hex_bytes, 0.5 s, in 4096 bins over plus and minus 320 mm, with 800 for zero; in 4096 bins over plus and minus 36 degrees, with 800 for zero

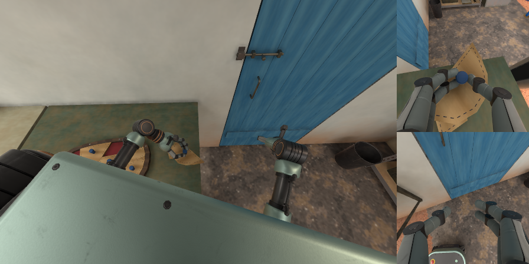R 344 615 319, 18 78 60, 96 0 -29, 44, tips 0 -31 146, 12 30 146, -12 30 146. L -73 667 277, 64 75 -13, -20 0 -98, 13, tips 0 15 145, 12 -16 146, -12 -14 146. Base. Camera 776, 0 86 51, 100 0 0

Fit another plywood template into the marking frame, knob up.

800800800800800800A6C80080080080080080080080080080C82880979580A85FFFF800800800800800800800800800800800800
